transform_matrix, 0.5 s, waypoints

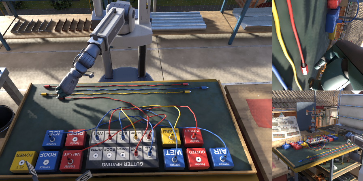R 631 -333 56, -5 -79 -61, 100 -4 -3, 7, tips 15 29 122, 15 66 123, 7 36 87, -8 31 78, -18 32 70. Base. Camera 1295 37 849, -64 3 -77, 6 100 0
matrix: -0.004 0.999 -0.049 0.631 0.609 -0.037 -0.792 -0.333 -0.793 -0.033 -0.608 0.056; gripper: 0.007; thumb: 0.015 0.029 0.122; index: 0.015 0.066 0.123; middle: 0.007 0.036 0.087; ring: -0.008 0.031 0.078; little: -0.018 0.032 0.070
base: 0.000 0.000 0.000

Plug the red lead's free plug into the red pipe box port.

matrix: 0.004 0.999 -0.044 0.631 0.609 -0.037 -0.792 -0.333 -0.793 -0.024 -0.609 0.028; index: 0.015 0.067 0.123; middle: 0.006 0.036 0.086; ring: -0.008 0.031 0.077; little: -0.018 0.032 0.071
